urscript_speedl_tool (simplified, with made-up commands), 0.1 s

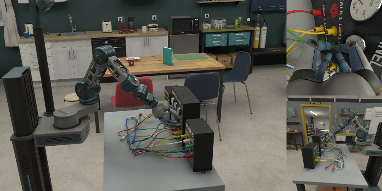R 156 696 1452, 71 70 9, 58 -51 -64, 28, tips 0 -28 157, 17 0 156, 0 20 157, -23 0 158. Base. Camera 862, -1 35 94, 100 3 0

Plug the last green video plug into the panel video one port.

speedl(in_tool([-0.071, -0.071, -0.032, -0.14, 0.16, 0.01]), a=5)
rq_move(211)
set_thumb([0.000, 0.000, 0.000])
set_index([-0.018, 0.000, 0.000])
set_middle([0.000, -0.023, -0.003])
set_ring([0.019, 0.000, 0.002])
set_base([0.000, 0.000, 0.00])
